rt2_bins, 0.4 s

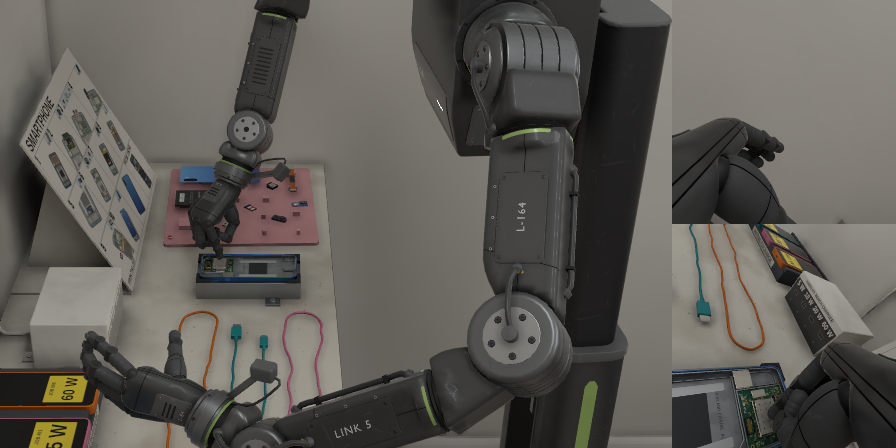R 396 -255 53, -6 7 -100, 78 62 0, 0, tips 18 37 68, 15 40 104, 5 36 63, -9 34 56, -19 32 50. L 511 270 249, 30 -94 17, -91 -34 -23, 81, tips 13 10 103, 18 -89 104, 3 -89 105, -11 -90 102, -24 -88 86. Base. Camera 450 1328 971, -13 -87 -48, -99 14 3

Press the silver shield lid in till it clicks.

0 128 128 129 128 128 128 255 127 128 130 128 131 129 128 128 128 128 128 128 128 128 128 128 128 128 128 128 128 0 128 128 128 128 128 128 128 128 128 128 128 128 128 128 128 128 128 128
